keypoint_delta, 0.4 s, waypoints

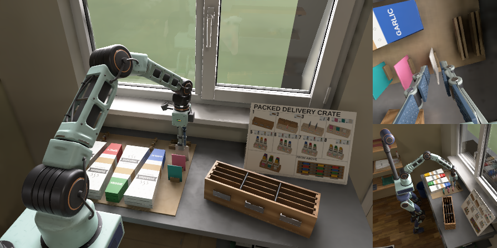R -24 744 974, 0 100 0, 22 0 97, 24. Base. Camera 846, 0 55 84, 100 1 0

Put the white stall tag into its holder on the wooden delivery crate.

R500512500500500500500499500 B500500500
